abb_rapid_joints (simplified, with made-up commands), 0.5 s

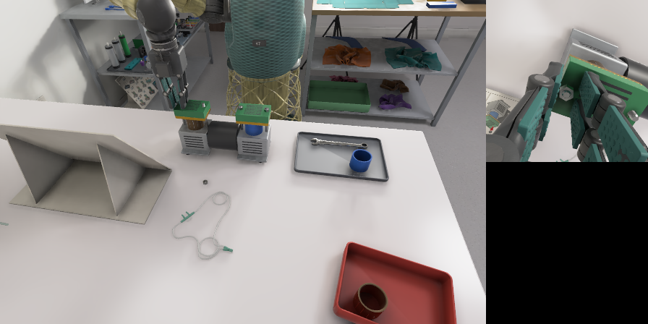R joints 127 40 59 101 116 81 50, 742 -186 175, 0 0 -100, -1 100 0, 20. Torso joints 433. Base. Camera 1402 114 603, -69 -13 -71, -13 99 -5
MoveAbsJ [127.1,40.3,59.0,100.8,116.3,80.7,50.4], v10, fine, tool0;
g_MoveTo 20.2;
Set_torso [433.4];
Set_base [0.0,0.0,0.0];

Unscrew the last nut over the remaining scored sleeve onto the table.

MoveAbsJ [132.6,37.5,51.0,100.9,120.9,75.6,108.5], v80, fine, tool0;
Set_base [-0.2,0.1,0.0];
